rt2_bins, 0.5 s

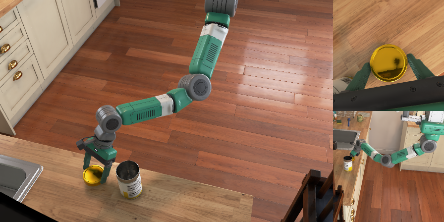R 637 -312 44, 45 -19 -87, -39 -92 0, 83. Base. Camera 1173 138 1017, -67 -21 -72, -29 96 -2

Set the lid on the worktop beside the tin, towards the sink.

0 128 128 113 128 127 127 86 128 128 128
